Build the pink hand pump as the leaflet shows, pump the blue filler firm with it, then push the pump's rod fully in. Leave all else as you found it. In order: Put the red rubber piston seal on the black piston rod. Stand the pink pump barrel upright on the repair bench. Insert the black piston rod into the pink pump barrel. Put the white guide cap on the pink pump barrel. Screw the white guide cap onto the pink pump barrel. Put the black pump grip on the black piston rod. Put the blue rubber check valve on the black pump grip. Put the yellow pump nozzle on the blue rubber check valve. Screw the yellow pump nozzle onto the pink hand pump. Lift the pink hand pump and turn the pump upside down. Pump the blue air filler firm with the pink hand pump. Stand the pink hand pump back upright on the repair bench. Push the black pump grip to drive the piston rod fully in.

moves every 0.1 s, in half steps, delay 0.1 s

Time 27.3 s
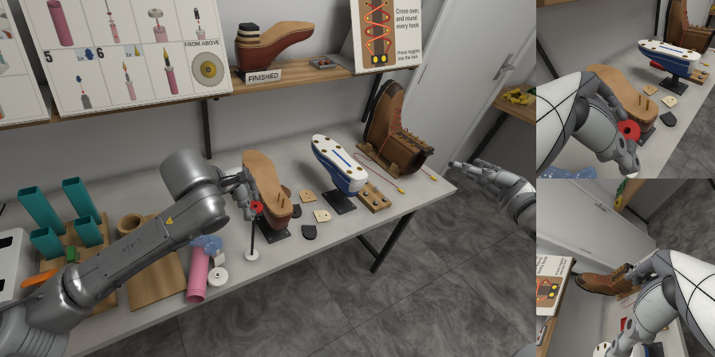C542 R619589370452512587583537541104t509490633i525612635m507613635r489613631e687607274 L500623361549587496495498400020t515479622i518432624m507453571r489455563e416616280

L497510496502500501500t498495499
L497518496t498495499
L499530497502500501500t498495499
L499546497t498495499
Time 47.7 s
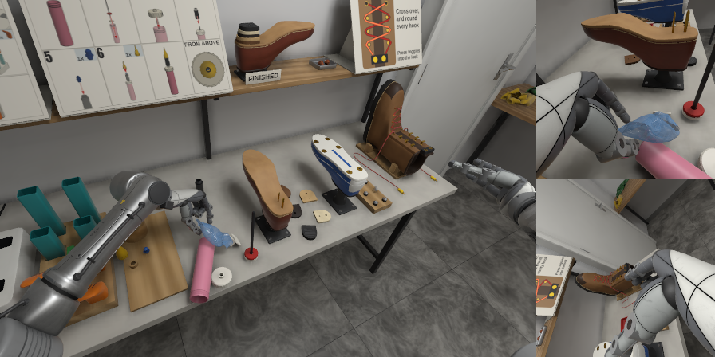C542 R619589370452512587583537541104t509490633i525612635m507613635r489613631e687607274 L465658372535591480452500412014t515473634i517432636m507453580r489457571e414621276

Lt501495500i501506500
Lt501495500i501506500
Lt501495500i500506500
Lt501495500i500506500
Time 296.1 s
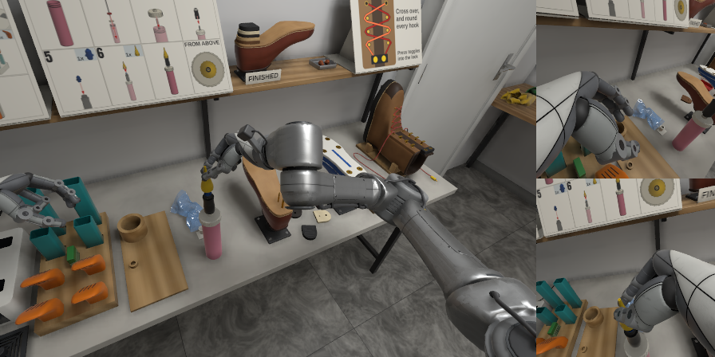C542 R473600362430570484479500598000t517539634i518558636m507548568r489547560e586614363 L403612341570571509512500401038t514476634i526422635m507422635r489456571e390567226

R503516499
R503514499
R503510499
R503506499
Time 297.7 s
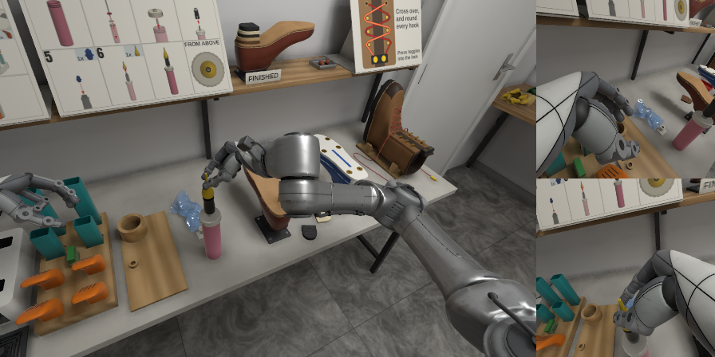C542 R473605362430570484479501598007t516533634i518565636m507548569r489546562e587618362 L403612341570571509512500401038t514476634i526422635m507422635r489456571e390567226

Rt500499500i499503500m500500504r500499506
Rt500502500m500500503r500498505
R504498500i499499499m500500502r500498504
R509494500
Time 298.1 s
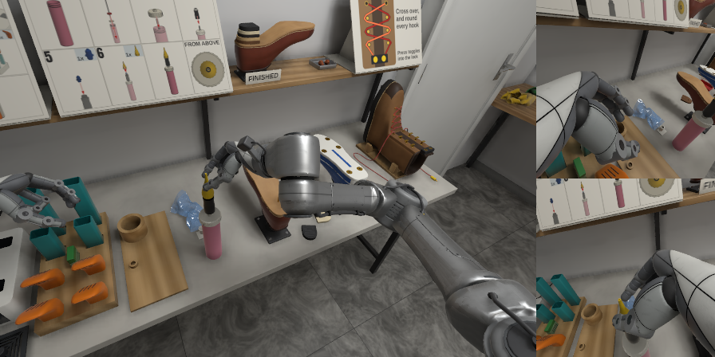C542 R473604362430570484479500598012t515531634i517570636m507546575r489544570e587618362 L403612341570571509512500401038t514476634i526422635m507422635r489456571e390567226

R513488501m499500502
R521478503m499500502
R529472505m500500502
R535468505m500500502
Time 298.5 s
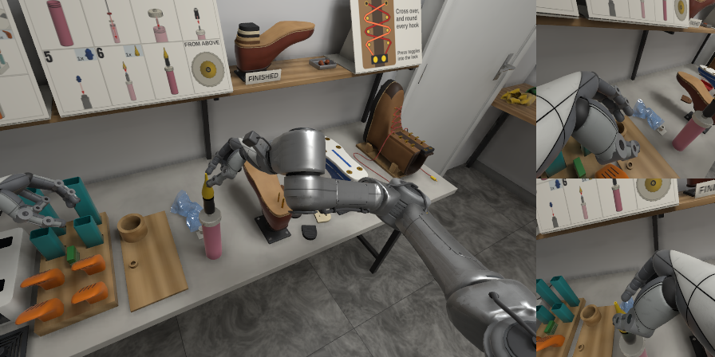C542 R476601363430570484479500598010t515531634i516570635m507546578r489543571e590616362 L403612341570571509512500401038t514476634i526422635m507422635r489456571e390567226

R535468505m500501502
R527476504
R517484501
R509492500m500500501
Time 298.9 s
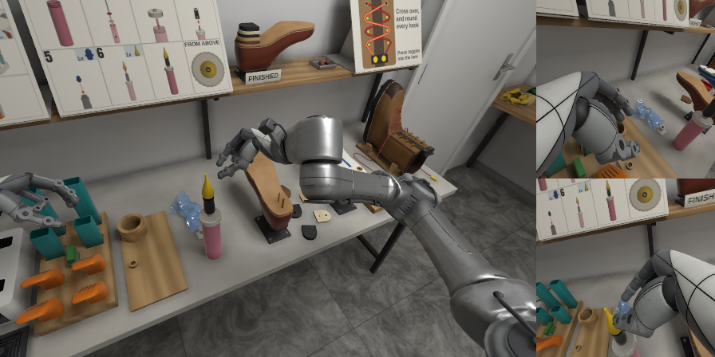C542 R481596364430570485479500598011t515531634i516570635m507547579r489543571e593613363 L403612341570571509512500401038t514476634i526422635m507422635r489456571e390567226

R504496500m500500501
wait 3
Rt499496501i500506502m500500505r500500501
Rt497483502i499520503m499504522r500498514
Rt495469501i505533501m497526545r498511541
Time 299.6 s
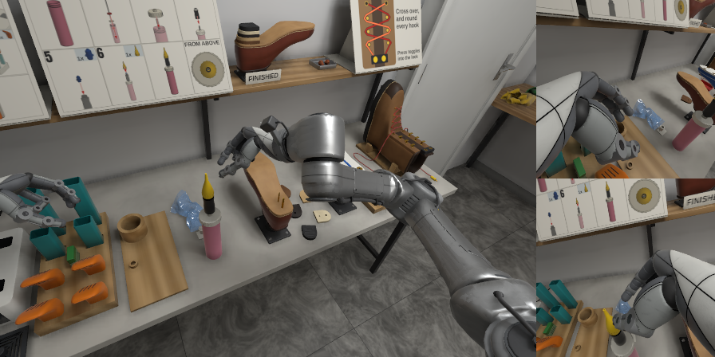C542 R482596364430570484479500598012t515531635i516571636m507546581r489543571e594613363 L403612341570571509512500401038t514476634i526422635m507422635r489456571e390567226

Rt494465498i506531499m496555548r497541557
Rt496474497i506523497m500560531r499567544
Ri505511498m503541510r500553519
Rm503518500r502527502
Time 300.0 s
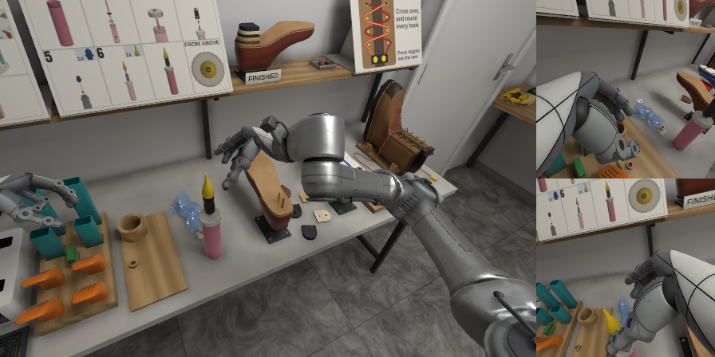C542 R481596364430570484479500598091t509494634i521608636m503595635r487579630e594613363 L403612341570571509512500401038t514476634i526422635m507422635r489456571e390567226

Rr501513498
R503498499499500502500t500502500i501499500m500499499r501500499 L505496498499498502500t500502500i499498500m500498501
R504504497500504504500t501506501i500495501m500494500r500494499 L515494500498496504500
R507510494500508509500t501509500i500492500m500491500r500489500 L529488505494492508500
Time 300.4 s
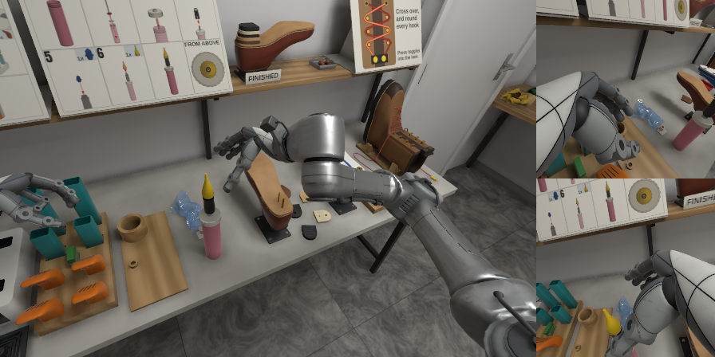C542 R481596364430569484479501598104t509491633i525611635m506612635r488610632e594613363 L403612341570571509513500401038t514477634i526422635m507422635r489456571e390567226

R509522491500514518500t502510500i500490500m500489500r500489500 L553480509489486515500
R510534487503520526500t502510500i500490500m500489500r500489500e508572477 L578468512485480522500
R512548484504526535500t502510500i500490500m500489500r500489500e504600462 L602460517482476529500
R514554480504532539500t502510500i500490500m500489500r500489500e498620448 L616456521482472534500
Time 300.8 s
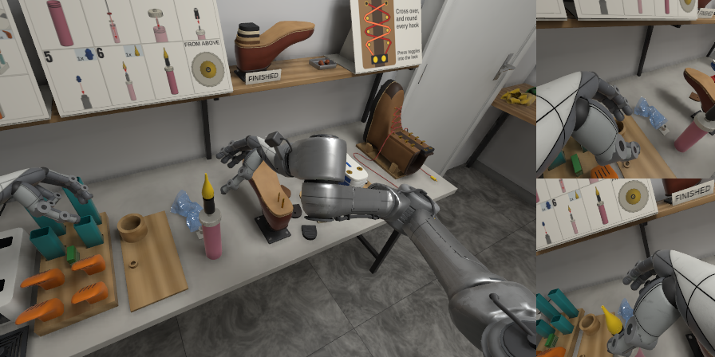C542 R482600363421561492488498599081t511502634i525600636m506599635r489595631e595622360 L412609343562578509522494403042t514478634i525420635m507420636r489456571e393558225

R512560479504534544500t502511500i500489500m500489500r500490500e490632431 L624456523483472536500
R510560478504534544500t502511500i500489500m500489500r500495500e486630421 L625458525485476537500
R508560477504534544500t501509500i500494500m500495500r500496500e486624412 L623462531486476535500
R506560478505534542500t500503500i500495500m500495500e485614405 L622464537486474535500
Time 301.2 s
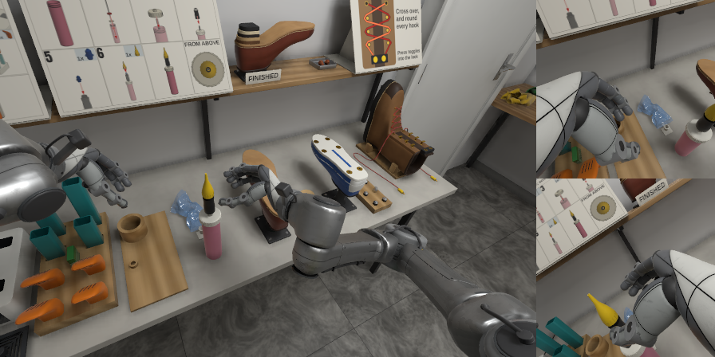C542 R484610360408536513512495599054t513515634i525586636m506585635r489583631e594647347 L435601347540591509542490410042t514478634i525420635m507420636r489456571e403538234

R505554480505530537500t500502500i500497500e487594410 L620468541486470535500
R504544482503524532500m500499500e488572422 L618470546487468533500
R504532486502518523500t500507499i500495499m500498499e490548445 L607476545488470530500
R502520492502510514500t500501500i500499500m500499500 L588482539490474526500
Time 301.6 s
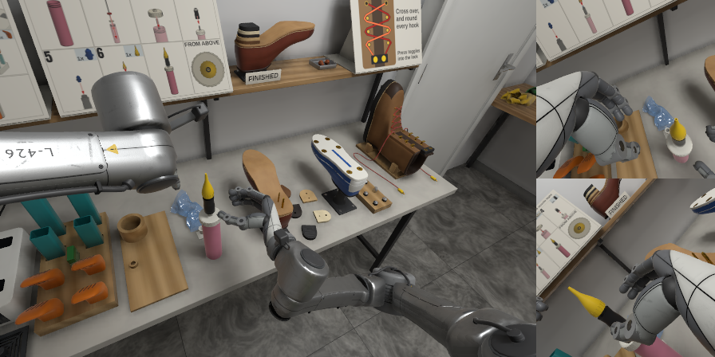C542 R485620357407510534534499594045t514520634i525581636m506581635r489581631e591666330 L458595355515599505562494422042t514478634i525420635m507420636r489456571e424522256

R500510496501504507500t500502500i500498500 L562488527493480519500
Rt500498501i500502501m500501501 L539490516495488511500
Ri500501500 L515494505497494505500
R497498496500500500500
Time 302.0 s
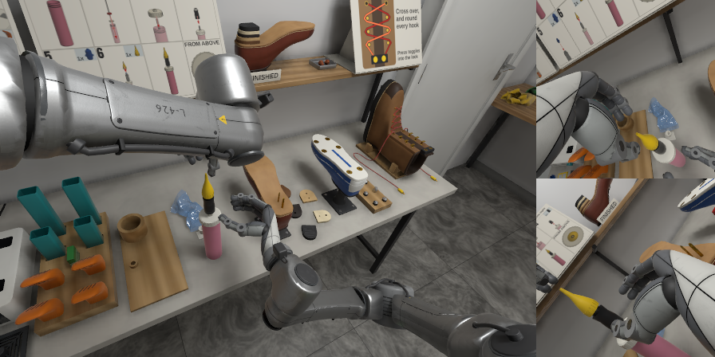C542 R485623357408504539539500592041t514522634i525579636m506580635r489581631e591670325 L472592362501600500573499432042t514478634i525420635m507420636r489456571e444517270

hold
hold
hold
hold
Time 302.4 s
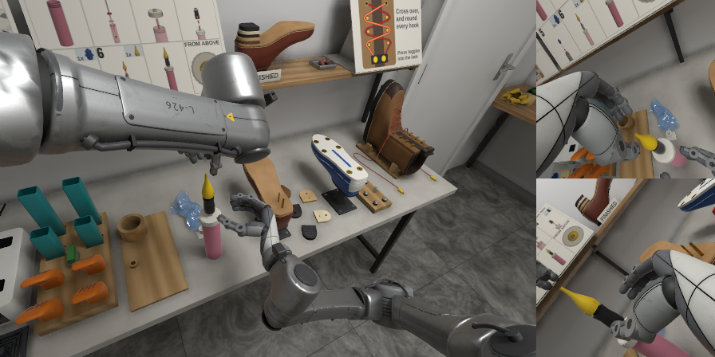C542 R485623356408504539539500592043t514521634i525580635m506581636r489581631e591670325 L472592362500600500574500433042t514478634i525420635m507420636r489456571e445517270

L499500497
R499496497 L498500495
hold
L499498497
hold
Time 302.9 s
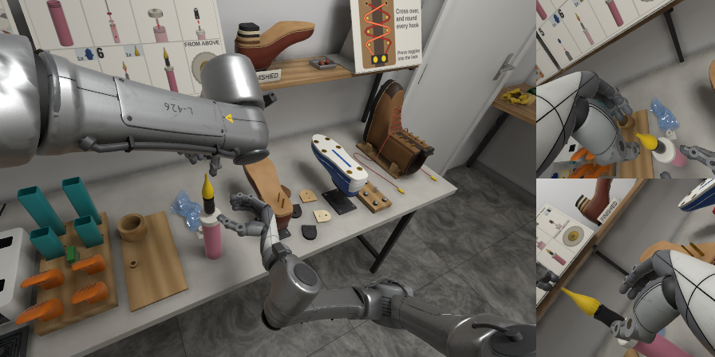C542 R485622356408504539539500592043t514521634i525580635m506581636r489581631e590670325 L472592362500600500574500433042t514478634i525420635m507420636r489456571e445517270

hold
R494500499 L502506496
R485500504 L502516496
R471498511e471506491 L499530497500502500500
R460498515e458512481 L499542497
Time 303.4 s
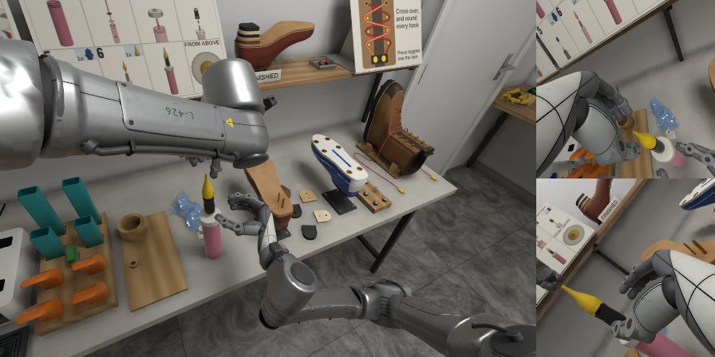C542 R483623357408504539539500592043t514521634i525580635m506581636r489581631e589670325 L472594362500600500574500432042t514478634i525420635m507420636r489456571e444517271

R457500515 L499552497
R463500514 L502554496
R474498508 L502550496
R486498502t500502500i500498500m500498500r500498500 L502544496
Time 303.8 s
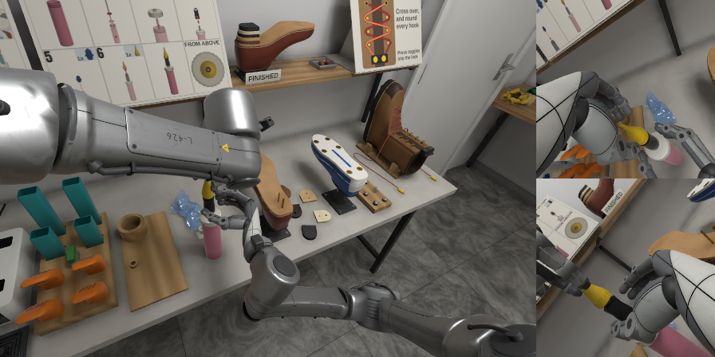C542 R474623361408504539539500592043t514521634i525580635m506581636r489581631e581671323 L472605362500600500573500432042t514478634i525420635m507420636r489456571e443521274

R496498500t501505500i500495500m500494500r500495500 L501528498
Rt501505500i500495500r500495500 L501516498
Rt501505500i500495500m500494500r500495500 L501506498
Rt501504500i500495500m500494500r500495500
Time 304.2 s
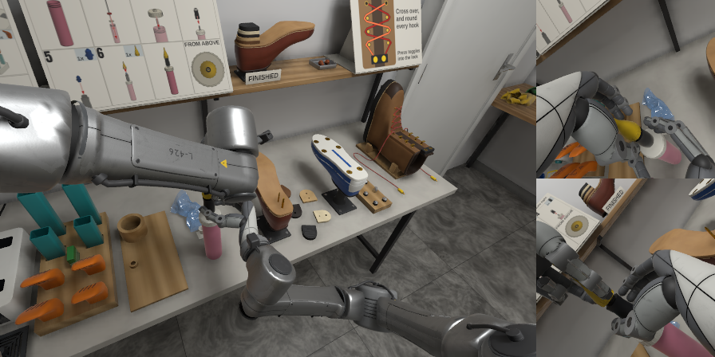C542 R473623361408504539539500592034t514526634i525576635m506575636r489576631e579671323 L472611362500600500573500432042t514478634i525420635m507420636r489456571e442524277

Rt501504500i500495500m500494500r500495500
Rt501504500i500495500m500494500r500495500
Rt501504500i500495500m500494500r500495500
Rt500499500i500495500m500499499r500495500
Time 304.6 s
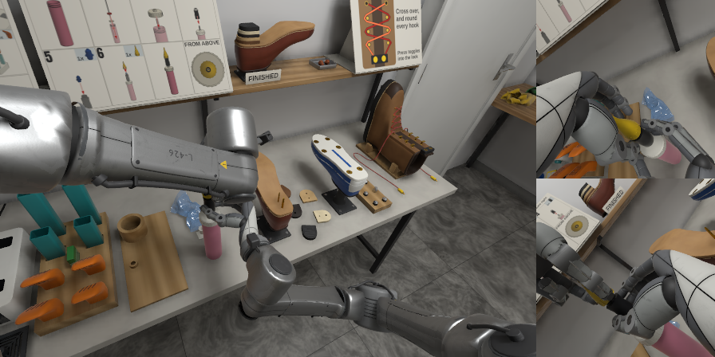C542 R473623361408504539539500592024t515529634i525570636m506569636r489570631e580671323 L472611362500600500573500432042t514478634i525420635m507420636r489456571e442524277

Ri500494500r500495500
Rt501509498i500497499m500496499r500494500 L501500498
Rt503523494i499493497m500493498r500498499
Rt504533489i498488495m500490497r500496498 L501502498
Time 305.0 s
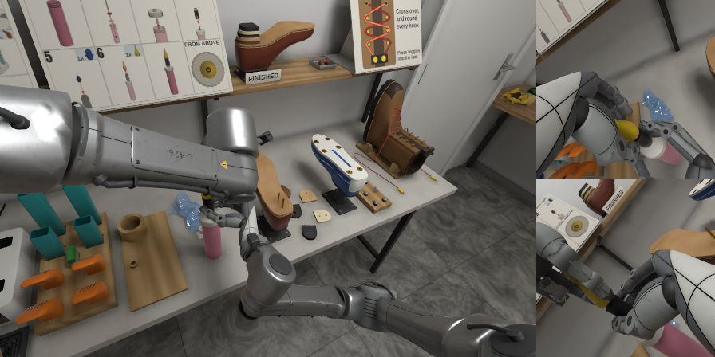C542 R473623361408504539539500592023t515528635i525566636m506567635r489566632e580671323 L472611362500600500573500432042t514478634i525420635m507420636r489456571e442524277

Rt504532488i498486494r500495498 Lt500498500i500501500m500502500
Rt503531489i498485495m499490496r500495498 Lt501495500i500505500m500506500
Rt503530489
Rt503530489 Lt501496500i500505500m500506499
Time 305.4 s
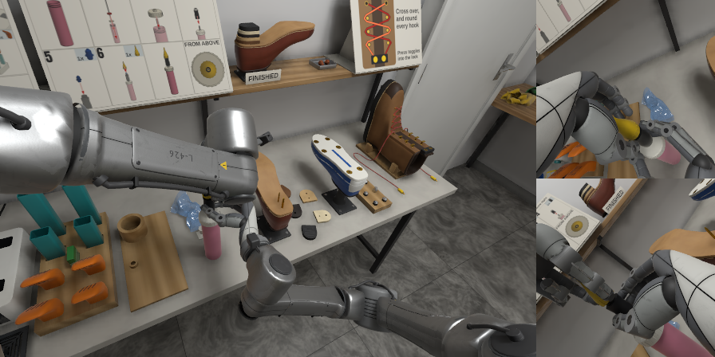C542 R473623361408504539539500592020t515530634i525567635m506567636r488567632e580671323 L472612362500600500573500432035t514475634i525423635m507424636r489456571e442525277

Rt503530489m500490496 Lt500497500i500505500m500506499
Rt503530490r500496499 Lt500497500i500505500m500505500
Rt503530490 Lt500497500i500505500m500504500
Rt503530490 Lt501497500i500505500m500504500
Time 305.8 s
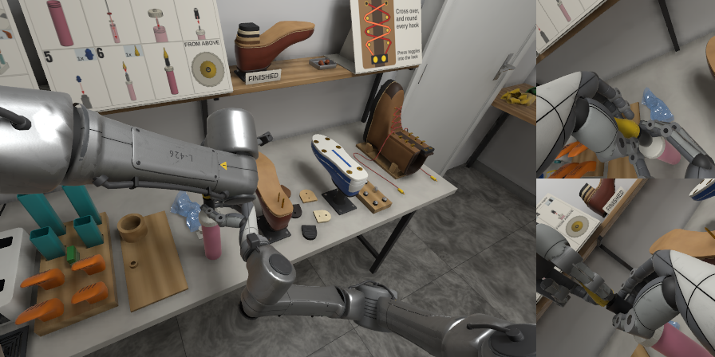C542 R473623361408504539539500592020t515530634i524567635m506567636r488567632e580671323 L472612362500600500573500432025t515472634i525429635m507430635r489456571e442525277

Rt503530490 Lt501496500i500505500m499500500
Rt503530489 Lt500501500i500505500
Rt503530489 Lt500494499i500503499m500503499
Rt503530489 Lt501484496i499507497m500509497r500500497
Rt503530490 Lt502483495
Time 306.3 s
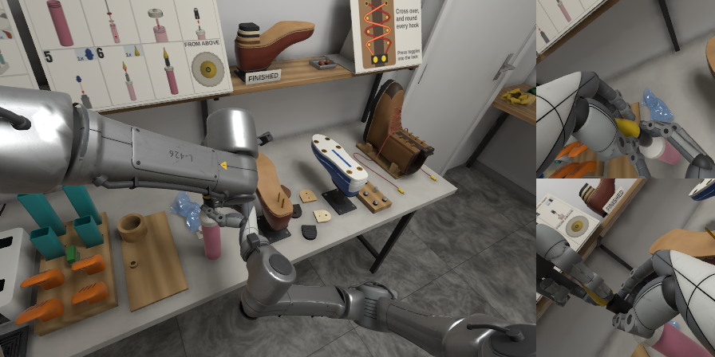C542 R473623361408504539539500592020t515530634i524567635m506567636r488567632e580671323 L472612362500600500573500432022t515471634i526433636m507432635r489456571e442525277

Rt503530489 Lt502482494i499508497r500500497
Rt503530489 Lt502481494i498509497m500509496r500500497
Rt503530489 Lt501481494r500500497
Rt503530489 Lt501481494r500500497
Rt503530489 L501498498500504500500t502480494i499510497m499510496r500499497
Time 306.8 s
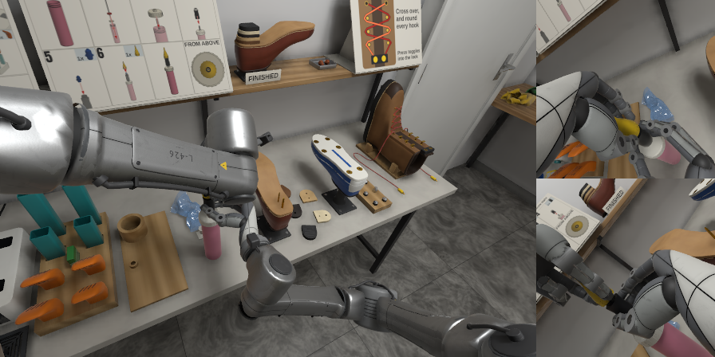C542 R473623361408504539539500592020t515530634i524567635m506567636r488567632e580671323 L472612362500600500573500432020t515469634i525433635m507432635r489456566e442525277

Rt503529489r500495498 L502498496500520500500t502479494r500499497
Rt502529489 L502498496500542500500t502479494r500499497
Rt502529489m500489495 L499498497500570500500t502479493i498511496m500511495r500499497e440518468
Rt502529490 L499498497501590498500t502476492i497512496m500512495
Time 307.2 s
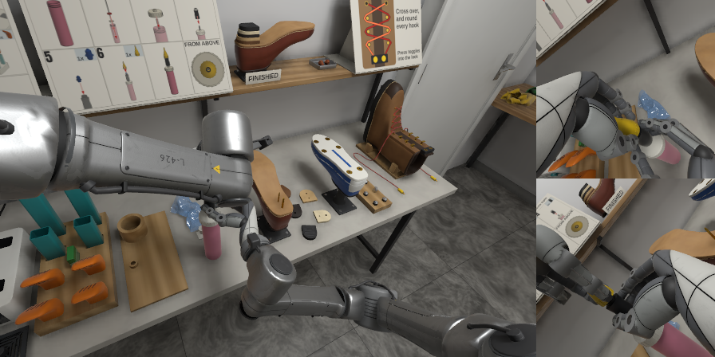C542 R474623361408504539539500592020t515530634i524567635m506567636r488567631e580671323 L472612362500600500563500422019t516468634i526433635m506432635r489455563e438526275

Rt502529490 L499498497501600498500t502474491i497513496m500513495r500499499
Rt502529490r501496499 L499498497501602498500t502474491r500499499e435532463
Rt502529490 L499498497501594498500t502474491
Rt502529490 L501498498501586498500t502474490i498513495
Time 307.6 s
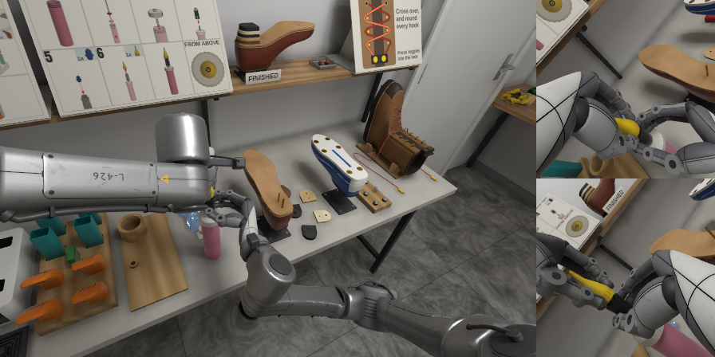C542 R473623361408504539539500592020t515530634i524567635m507567635r488567631e580671323 L472612362499600499500499400019t515468634i525433635m507433635r489454561e424531267

Rt502529490i499486495 L502498501501584498500t502474490e449572505
Rt502530490 L502498501501586498500t502474490e432624523
Rt502529490 L496498498499588497500t502474490m499512494e444636536
Rt502529490 L496498498499594497500t502474491
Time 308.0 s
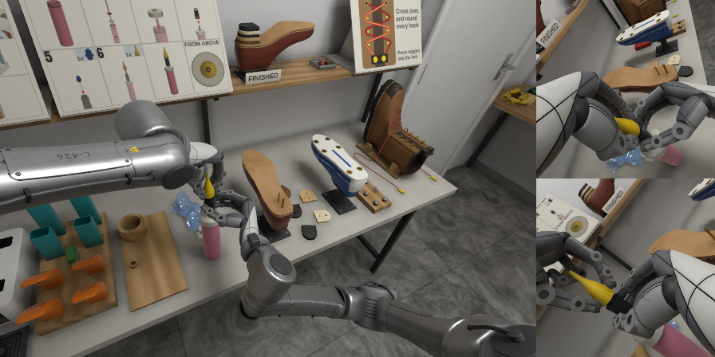C542 R474623361408504539539500592020t515530634i525567635m507567635r489567632e580671323 L472612362498600500442499419019t516468634i525433635m507433635r489454560e414544267

Rt502530490 L501498498498600499500t502475491
Rt503530490 L505498498498602499500t502475491
Rt503530490 L504498500496604498500t502475491e560556585
Rt503530489 L503498499496604498500t502475491
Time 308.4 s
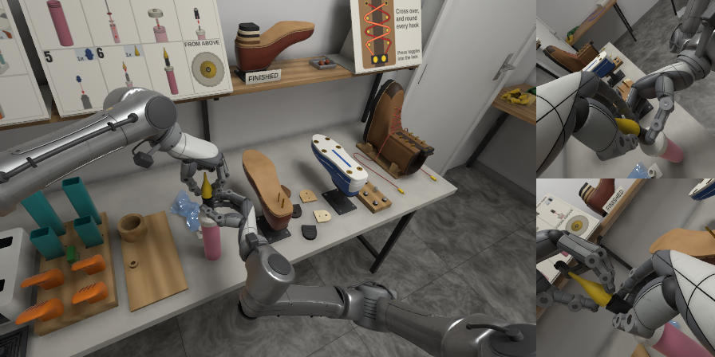C542 R473623361408504539539500592020t515530635i525567635m507567635r489567632e579671323 L471612362499600501403499475018t516468633i525433635m506433635r489454560e413564278

Rt503530489 L503498499497598501500t502475491
Rt503529490 L503498499499582502500t502475491e582506569
Rt503530489 L503498499499562502500t502475491
Rt503530489 L504496497497534501500t501475491
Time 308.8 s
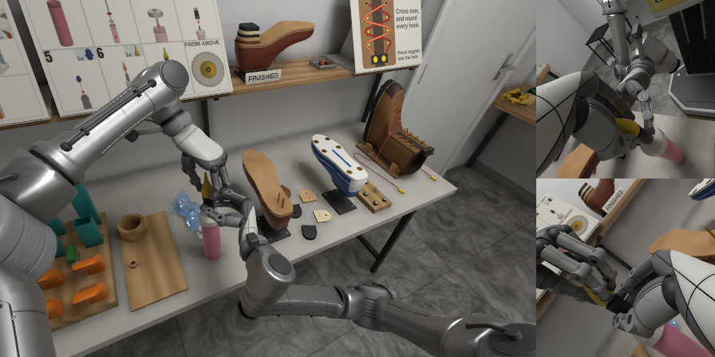C542 R473623361408504539539500592020t515530635i525567635m507567635r489567632e579671323 L471612362501600501409500541018t516468633i525433635m506433635r489454560e427570293

Rt503530489 Lt501475491
Rt503529489 Lt501475491
Rt503529489 Lt501475491
Rt503529489 Lt501479493i498512496m500511496
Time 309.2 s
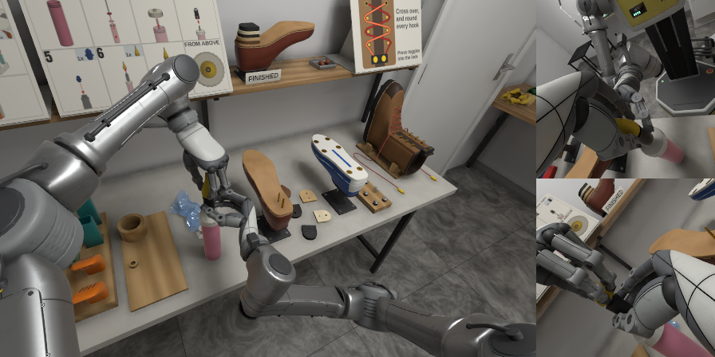C542 R473623361408504539539500592020t515531634i525567635m507567635r489567632e579671323 L472612362501600500416501554018t516468633i525433635m506433635r489454560e432569296

Rt503529490 Lt500491498i499505499m500504499
Rt503529490 L501498498t500501500i500499500m500499500
Rt503529490r500495498
Rt503529489
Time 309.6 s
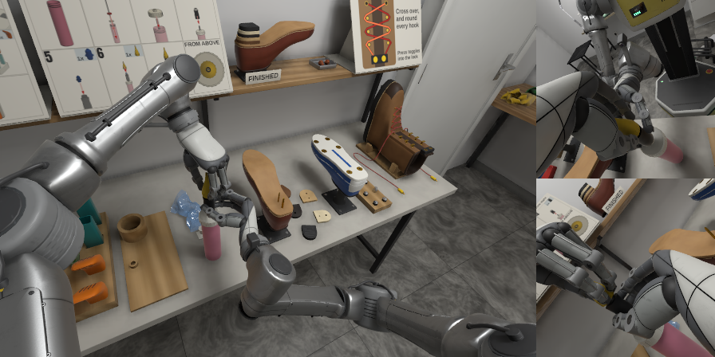C542 R473623361408504539539500592020t515530634i525567635m507567635r489567632e579671323 L472612362500600500416501554022t515469634i526431636m506431635r489454560e432569296

Rt503529489 Lt500501500i500500499m500500499
Rt503529490r500496499 Lt500502500i500498500m500498500
Rt503529490 Lt499503500i500497500m500497500
Rt503529490 Lt500502500i499498500m500498500
Rt504529489 L502498496502484501500t499504500i500495500m500495500r500501503
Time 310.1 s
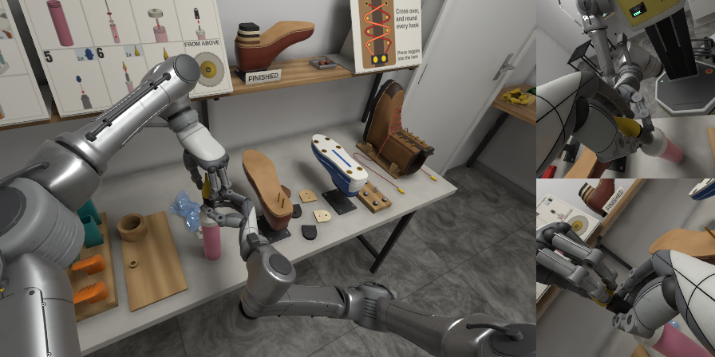C542 R473623361408504539539500592020t515530634i525567635m507567635r489567631e580671323 L472612362500600500416500554027t515472634i526428635m506429635r489454560e432569296

Rt504529489 L502498496502462501500t500503500i500496500r500501506e467494476
Rt504529489 L500498496500434500500m501496500r500501506
Rt504529490 L497498496500412500500r500501506e430480437
Rt504529490 L497498496500400500500r500501505
